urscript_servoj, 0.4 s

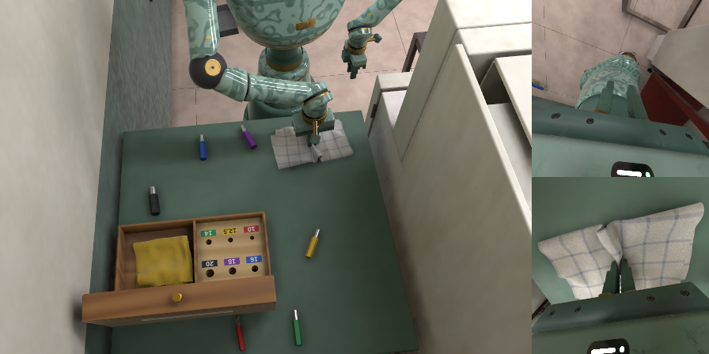R joints 54 19 -97 85 77 -82 -72, 362 -67 874, 1 0 -100, -16 -99 -1, 5. L joints 5 43 -93 86 15 -51 5, 39 256 701, 0 0 -100, 99 -16 0, 24. Torso joints 507. Base. Camera 1073 -476 2086, -47 17 -87, 38 93 -2
servoj([0.9377, 0.3341, -1.6996, 1.4835, 1.3378, -1.4280, -1.2534]) # right
rq_move(244) # right
servoj([0.0808, 0.7431, -1.6210, 1.4984, 0.2650, -0.8835, 0.0858]) # left
rq_move(200) # left
set_torso([0.507])
set_base([0.000, 0.000, 0.0000])

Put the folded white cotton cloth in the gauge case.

servoj([0.9714, 0.3559, -1.6987, 1.5517, 1.3756, -1.4833, -1.2049]) # right
rq_move(240) # right
servoj([0.0805, 0.7435, -1.6209, 1.4987, 0.2641, -0.8831, 0.0862]) # left
set_base([0.000, 0.000, 0.0005])
